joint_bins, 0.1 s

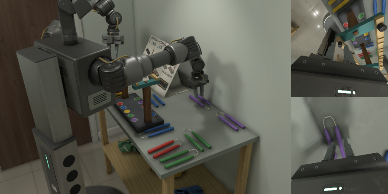R joints 96 14 -125 61 -60 15 68, 676 -233 63, 12 -3 -99, -95 29 -12, 28. L joints 126 28 -102 126 -62 42 44, 359 130 302, -26 -14 -96, 47 -88 0, 28. Torso joints 720. Base. Camera -570 -1146 904, 59 65 -48, 72 -69 -4

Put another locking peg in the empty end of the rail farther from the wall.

128 128 128 128 128 128 128 65 134 131 124 122 128 135 127 66 128 128 128 128
